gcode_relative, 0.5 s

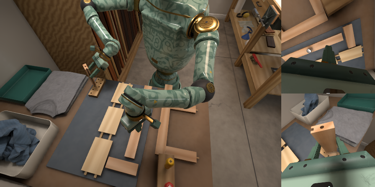R 556 -144 954, 82 -13 -55, -15 -99 0, 50. L 573 337 996, 1 5 -100, 100 1 1, 0. Base. Camera 708 540 1569, -37 -47 -80, -76 65 -3

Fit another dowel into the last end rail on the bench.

T1 G91 G1 X-0.2 Y0.0 Z9.6 A0.0 B0.0 C0.0 S39.7
